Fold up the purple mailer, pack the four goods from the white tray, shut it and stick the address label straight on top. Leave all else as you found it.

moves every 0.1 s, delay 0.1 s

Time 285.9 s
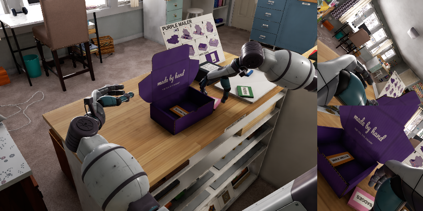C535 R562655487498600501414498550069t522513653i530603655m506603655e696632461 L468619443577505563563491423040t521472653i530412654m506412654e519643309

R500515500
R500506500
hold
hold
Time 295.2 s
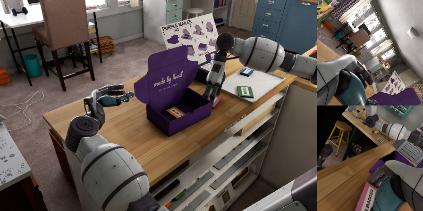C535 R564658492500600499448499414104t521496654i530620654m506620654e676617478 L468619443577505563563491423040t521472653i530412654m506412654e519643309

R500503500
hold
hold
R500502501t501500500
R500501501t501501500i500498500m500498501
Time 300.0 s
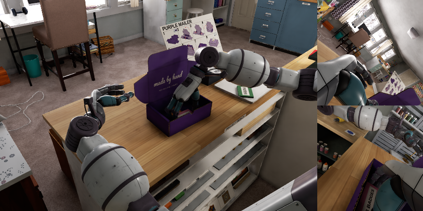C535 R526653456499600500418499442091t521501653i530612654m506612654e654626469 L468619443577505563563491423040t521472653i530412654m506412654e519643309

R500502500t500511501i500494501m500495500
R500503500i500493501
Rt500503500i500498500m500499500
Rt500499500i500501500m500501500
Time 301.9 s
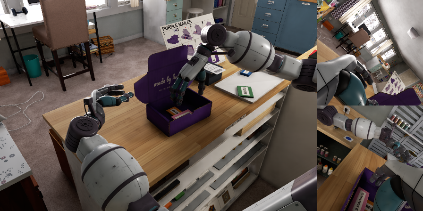C535 R535632464499600500419499442103t521496653i530620655m506620654e661617477 L467619443577505563563491423040t521472653i530412654m506412654e519643309

R544498538499499499500t500504500i500498500m500498500
R542498538500498499500t500507500i500495500m500495500
R540500538500498499500t500507500i500495500m500495500
R539500540500498499500t500506500i500495500m500495500
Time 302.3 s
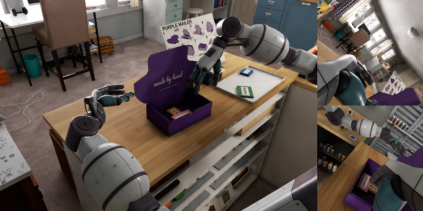C535 R553631480499600499420499440094t522501653i530616655m506616654e677613480 L468619443577505563563491423040t521472653i530412654m506412654e519643309

R538500542500497499500i500495500m500495500
R536501544500496500500t500504500i500498500m500499500
R535502544500496500500t500508500i500496500m500498500
R534502544500496499500t499500500i500498500m500498500
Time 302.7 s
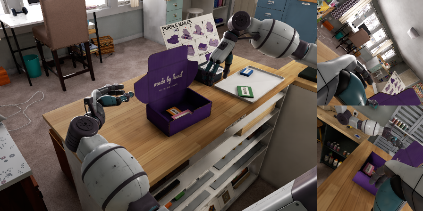C535 R569631498498600499423498436085t522507653i530611655m506612654e688608482 L468619443577505563563491423040t521472653i530412654m506412654e519643309

R533501544500496499500t500498500i500499500
R533502545500496499500t500496500
R534502545500496499500
R535502545500496499500
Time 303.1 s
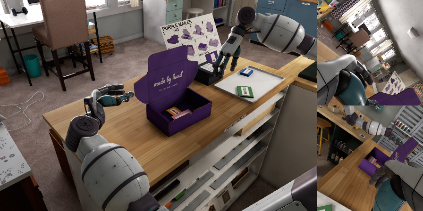C535 R583632518498600498427498432083t521507653i530610655m506610654e692603484 L468619443577505563563491423040t521472653i530412654m506412654e519643309

R534502545501496500500
R533502544501496500500e501484508
R533501544500496499500
R534501545500496499500
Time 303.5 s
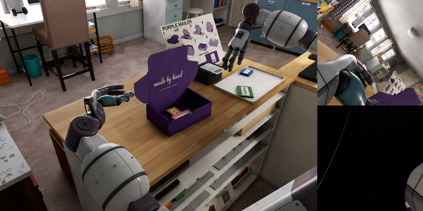C535 R598633537498600498431497427083t521506653i530610655m506610654e692597487 L468619443577505563563491423040t521472653i530412654m506412654e519643309

R533502545501496499500
R533502545501496499500
R533503543501496499500
R529514536501497498500
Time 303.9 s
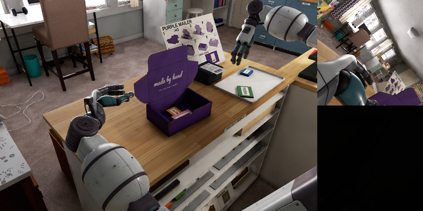C535 R611633554497600497435496424083t521506653i530610655m506610654e688592490 L468619443577505563563491423040t521472653i530412654m506412654e519643309

R523523528501498498500
R513518515
R504506505502499499500
hold
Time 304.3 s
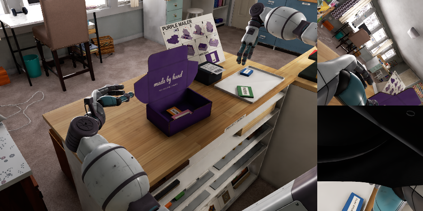C535 R621640566498600497438496422083t521506653i530610655m506610654e681588493 L468619443577505563563491423040t521472653i530412654m506412654e519643309

hold
R507516496501500499500t500501500i500499500m500499500
R514531493501500499500
R513538493
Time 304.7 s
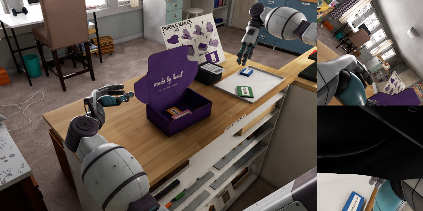C535 R622642566498600499439498421083t521506653i530610655m506610654e682589492 L468619443577505563563492423040t521472653i530412654m506412654e519643309

R507532496
R502524498e501505498
R500514499e500501500
R500505500
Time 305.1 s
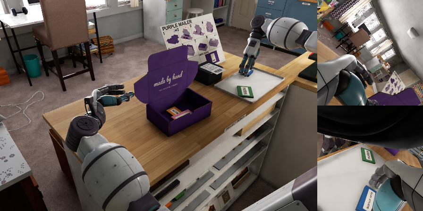C535 R626657564499600499439498421082t521507653i530609655m506609654e686594490 L468619443577505563563491423040t521472653i530412654m506412654e519643309

hold
hold
hold
R500501501
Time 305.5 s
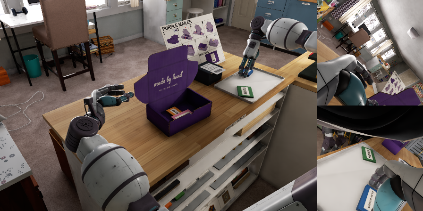C535 R626657564499600500439499421082t521506653i530609655m506609654e686594490 L468619443577505563563491423040t521472653i530412654m506412654e519643309

Rt500503500i500498500m500498500
Rt500506500i500495500m500495500
R500501500500500500500t500506500i500495500m500495500
Rt500506500i500495500m500495500
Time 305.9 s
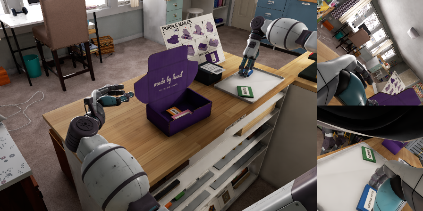C535 R626657564499600500439499421077t521509653i530606655m506606654e686594490 L468619443577505563563491423040t521472653i530412654m506412654e519643309

Rt500506500i500495500m500495500
Rt500506500i500495500m500495500
Ri500495500m500495500
Rt500501500i500499500m501500500
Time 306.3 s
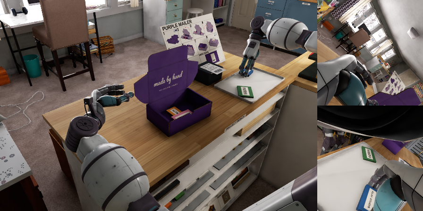C535 R626657564500600500439500421067t521513653i530600655m506600654e686594490 L468619443577505563563491423040t521472653i530412654m506412654e519643309

R500501500t500505500i500498500m500499500
hold
Rt500506500i500497500
R500502500
Rm500498500
R500503500
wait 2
R499495499
R498486497499501500500
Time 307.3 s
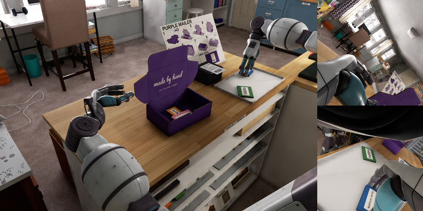C535 R626657564499600500439500421067t521513653i530600655m506600655e686594490 L468619443577505563563491423040t521472653i530412654m506412654e519643309

R495468491500502500500
R490456481500503500500
R482457471500503500500
R474468465499504500500
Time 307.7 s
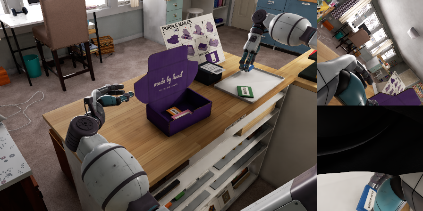C535 R622642558500600500436500423066t521513653i530600655m506600655e695593488 L468619443577505563563492423040t521472653i530412654m506412654e519643309

R467483462499505501500
R463493460499505501500e509510493
R461497458498504501500e505510494
R461496458499504501500
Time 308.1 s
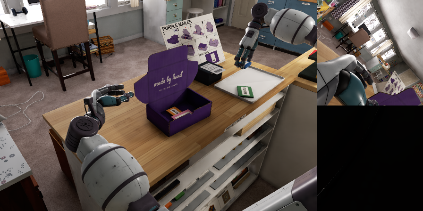C535 R608636541500600500431501428066t521513653i530600655m506600655e699597486 L468619443577505563563491423040t521472653i530412654m506412654e519643309

R461498458499504501500
R461497458499504501500
R460497458499505501500
R460498458499505501500
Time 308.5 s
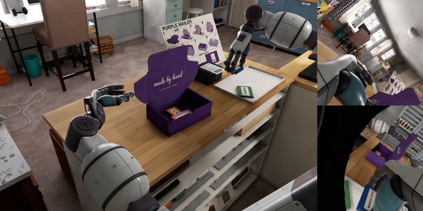C535 R594634526500600500427500431066t521513653i530600655m506600655e698601484 L468619443577505563563492423040t521472653i530412654m506412654e519643309

R461498458499504501500
R461497458499504501500
R461497458500504501500
R461497458500504501500e481510498
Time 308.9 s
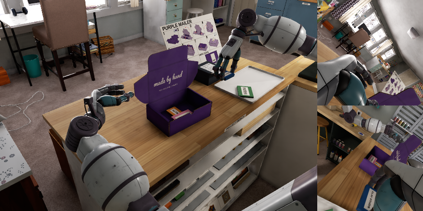C535 R575633505500600500422500437066t521513653i530600655m506600655e690607482 L468619443577505563563491423040t521472653i530412654m506412654e519643309

R460497459499504501500e478509498
R459498461499504501500
R456499464500504501500
R454500468500503501500
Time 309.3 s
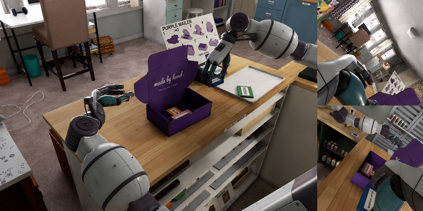C535 R560632490500600499419499441066t521513653i530600655m506600655e682610482 L468619443577505563563492423040t521472653i530412654m506412654e519643309

R451499472500502501500
R449500476
R447501477500501500500
R448502478
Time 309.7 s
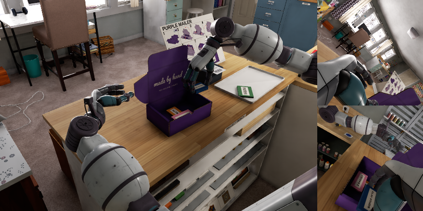C535 R537632476500600499417499444066t521513653i530600655m506600655e658614479 L468619443577505563563491423040t521472653i530412654m506412654e519643309

R451508479500501501500
R458518482
R474535489501501501500
R491548496
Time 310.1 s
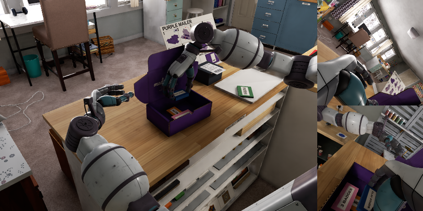C535 R517637467500600499416500445066t521513653i530600655m506600655e643617474 L468619443577505563563491423040t521472653i530412654m506412654e519643309

R501544500
R502529502
R501514501
hold
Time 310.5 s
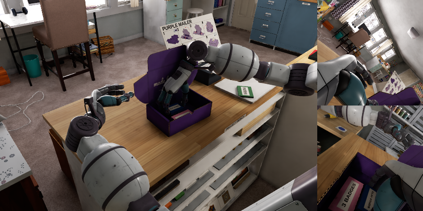C535 R516653467500600500416499446066t521513653i530600655m506600655e645622471 L468619443577505563563492423040t521472653i530412654m506412654e519643309

hold
hold
hold
hold
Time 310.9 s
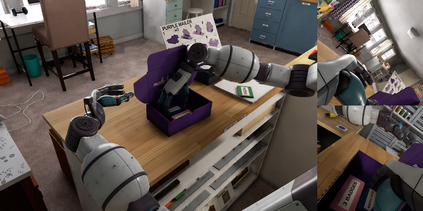C535 R516653467499600500416499446066t521513653i530600655m506600655e645622471 L468619443577505563563491423040t521472653i530412654m506412654e519643309

R500501500t502512499i500493499m500496499
R500502500t501512499
Rt500504500i500498500m500499500
Rt499499500i500501500m500501500
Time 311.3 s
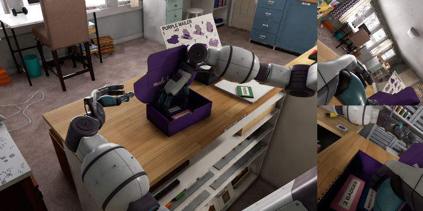C535 R516654467499600500416499446067t522513653i530601655m506601655e645622471 L468619443577505563563491423040t521472653i530412654m506412654e519643309

Rt499498500i500501500m500501500
Rt500498500i500501500m500501500
Ri500501500m500502500
Rt500497500i500504500m500504500
Rt500495500i500506500m500506500
Rt500496500
Rt500499500
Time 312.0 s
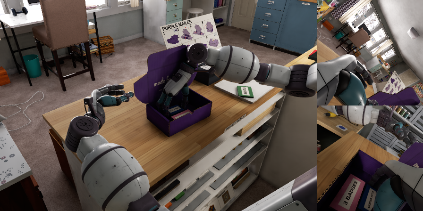C535 R516654467499600500416499446077t521508653i530606655m506606655e645622471 L468619443577505563563491423040t521472653i530412654m506412654e519643309

R500496500
R500478500
R501458501t500499500i500501500m500501500
R507450503t500496500i500505500m500504500
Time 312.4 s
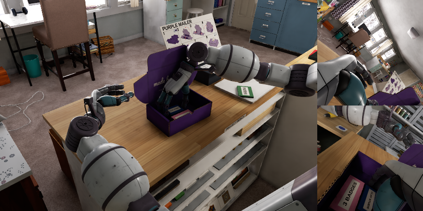C535 R516648467499600500416499446079t521508653i530607654m506608654e644619473 L468619443577505563563491423040t521472653i530412654m506412654e519643309

R515456506t500493500i500508500m500508500
R530473512499499500500t500490500i500510500m500510500
R543488517499498500500t500489500i500510500m500511500
R550497520499498499500
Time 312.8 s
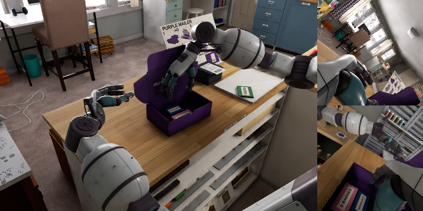C535 R526632471499600500417499445098t521499653i530618655m506617655e653615478 L467619443577505563563491423040t521472653i530412654m506412654e519643309

R551498521500498499500
R550499521500498499500
R549500520499498499500
R548500522499497500500
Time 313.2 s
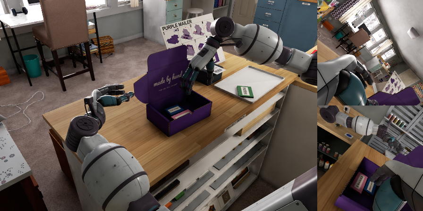C535 R547631480499600500418499443109t521493653i530623655m506623655e673613480 L468619443577505563563491423040t521472653i530412654m506412654e519643309

R548501525500497500500
R547502527500497499500
R546503529499497499500
R545503530499497499500
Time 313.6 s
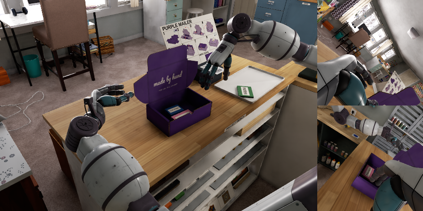C535 R567631490498600500421499439109t521493653i530623655m506623655e690609481 L468619443577505563563491423040t521472653i530412654m506412654e519643309

R544503530500497499500
R544503530500497499500e532484501
R544503529500497499500
R545503529500497499500
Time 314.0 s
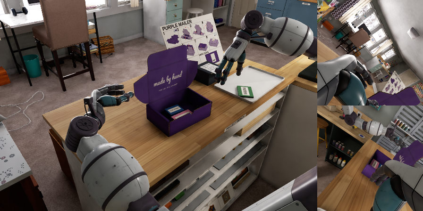C535 R586632503499600500424499436109t521493653i530623655m506623655e704603480 L468619443577505563563491423040t521472653i530412654m506412654e519643309

R543505529500497499500
R535517523500497499500
R525528515
R513521508500499499500
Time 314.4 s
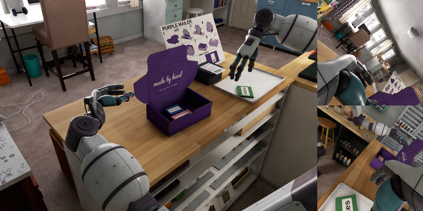C535 R603638514499600499426499432109t521493653i530623655m506623655e713601478 L468619443577505563563492423040t521472653i530412654m506412654e519643309

R504507502
hold
hold
R502503499500492500500t500499500i500501500
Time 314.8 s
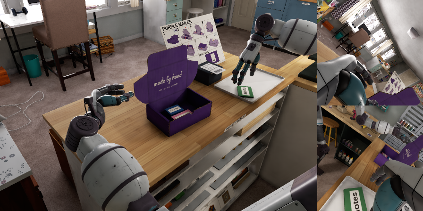C535 R605641515499600499427499432109t521493653i530622655m506623655e714601478 L468619443577505563563491423040t521472653i530412654m506412654e519643309

R506506498500485500500
R507508498500482500500
R507508497500481500500
R507507496500481499500
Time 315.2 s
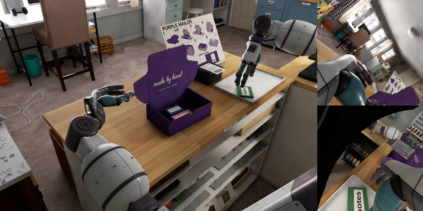C535 R607644515499600499443499418110t521492653i530624655m506623655e710602479 L468619443577505563563491423040t521472653i530412654m506412654e519643309

R506507497500482499500
R506508497500482499500
R507508497500482499500e493493507
R506511498500483499500e496488508
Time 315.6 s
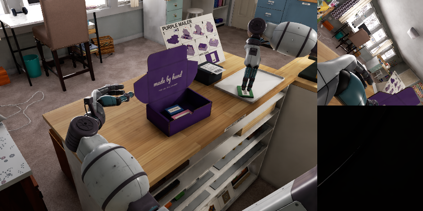C535 R610647513499600499468499405110t521492653i530624655m506623655e706601481 L468619443577505563563491423040t521472653i530412654m506412654e519643309

R506515499500486500500e495493505
R503518498500492500500
R501518500
R501514503
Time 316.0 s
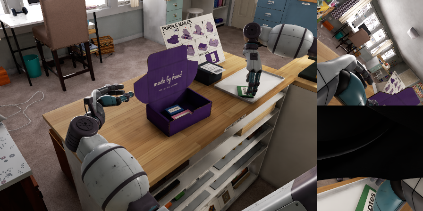C535 R612653512499600499484499401110t521492653i530624655m506623655e704601482 L468619443577505563563492423040t521472653i530412654m506412654e519643309

R501507507
R501502510
R501501511
R498500507
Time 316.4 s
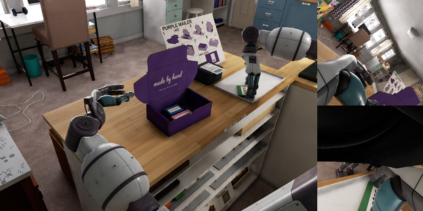C535 R613656516500600499484499401111t521492653i530624655m506623654e703601482 L468619443577505563563491423040t521472653i530412654m506412654e519643309

R494500502
R491501500
R490501500
R494503501
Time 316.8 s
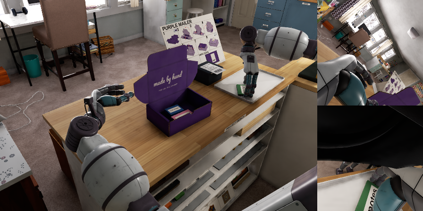C535 R610657517500600499484499401111t521492653i530624655m506623655e699602483 L468619443577505563563491423040t521472653i530412654m506412654e519643309

R498504501
R500503500
hold
hold
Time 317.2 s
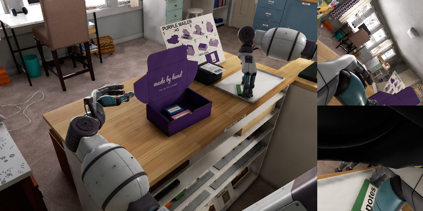C535 R609657517499600499484498401111t521492653i530624655m506623654e698602483 L468619443577505563563491423040t521472653i530412654m506412654e519643309

R500502500500500500500e500496502
R500501500499500500500t500503500i500498500m500497500e500494503
Rt500507500i500495500m500494500e500496503
Ri500495500
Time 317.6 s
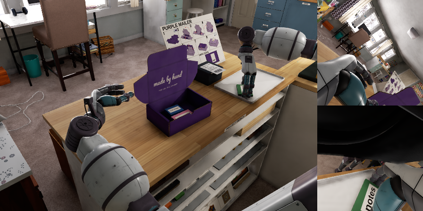C535 R609657517499600498484498401107t521493652i530621655m506620654e699601484 L468619443577505563563491423040t521472653i530412654m506412654e519643309

Rt500508501i500495500m500494500
Rt500509501i500495500m500495500
Rt500508501i500495500m500495500
Rt500502500i500499500m500499500
Rt500505501i500499500
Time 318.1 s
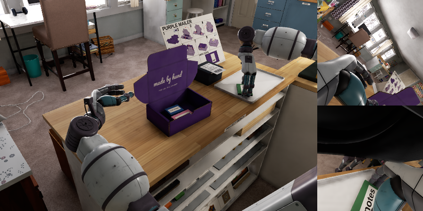C535 R609657517499600499484498401097t521498653i530615654m506615654e699601484 L468619443577505563563491423040t521472653i530412654m506412654e519643309

hold
R500503500
R500504500
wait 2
R501502500
R501500500500500499500
R500495499
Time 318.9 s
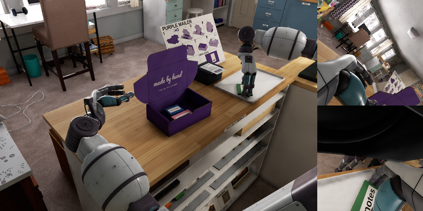C535 R609657517500600499483499401097t521498653i530615654m506615654e699601484 L468619443577505563563491423040t521472653i530412654m506412654e519643309

R499487499
R493476498e499489505
R485468494499503501500e498481509
R474472486499509500500e497487507
